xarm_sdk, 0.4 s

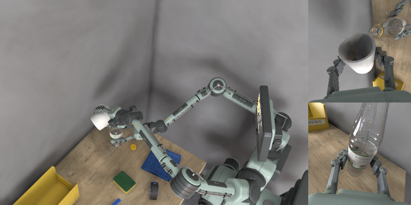R 746 229 68, 78 53 -34, 56 -83 0, 60. L 772 276 241, 75 -9 -65, -66 -5 -75, 77. Camera 139 961 1402, 32 -58 -75, -84 -55 7
right.set_servo_cartesian([746.1, 228.8, 67.9, -179.7, -70.2, 33.7])
right.set_gripper_position(442)
left.set_servo_cartesian([772.3, 276.4, 240.8, -130.8, -5.6, -92.2])
left.set_gripper_position(561)

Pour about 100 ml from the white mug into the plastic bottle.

right.set_servo_cartesian([745.6, 228.9, 67.0, -179.9, -70.1, 34.0])
right.set_gripper_position(416)
left.set_servo_cartesian([771.9, 275.6, 243.5, -130.1, -4.1, -92.3])
left.set_gripper_position(498)
